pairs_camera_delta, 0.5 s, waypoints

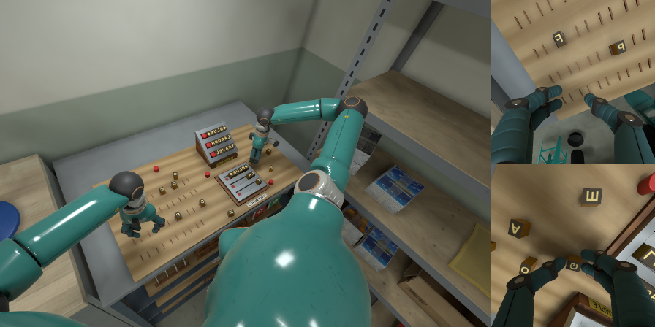R 44 -30 1060, -14 64 75, -25 71 -66, 22, tips 0 -20 145, 12 19 146, -12 19 146. L -307 205 711, -14 65 75, 98 -3 21, 32, tips 0 25 146, 12 -24 146, -12 -24 147. Base. Camera 1657, 14 -65 -75

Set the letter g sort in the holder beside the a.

R: position x=+0 y=+1 z=+1 rotation rx=+0.1 ry=+0.0 rz=+0.0 grip=-21 thumb thumb_x=+0 thumb_y=+8 thumb_z=-1 index index_x=+0 index_y=-7 index_z=-1 middle middle_x=+0 middle_y=-7 middle_z=+0 | L: position x=+0 y=+0 z=+0 grip=-1 thumb thumb_x=+0 thumb_y=+0 thumb_z=+0 index index_x=+0 index_y=+0 index_z=+0 middle middle_x=+0 middle_y=+1 middle_z=-1
